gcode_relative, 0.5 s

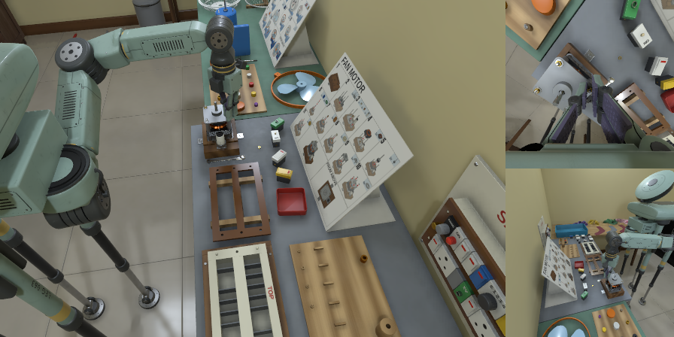R 584 316 133, 0 0 -100, 70 -71 0, 7. Base. Camera 571 -477 770, 6 66 -75, 99 -14 -4

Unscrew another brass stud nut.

G91 G1 X-6.2 Y0.6 Z0.1 A-0.1 B0.1 C62.7 S5.2
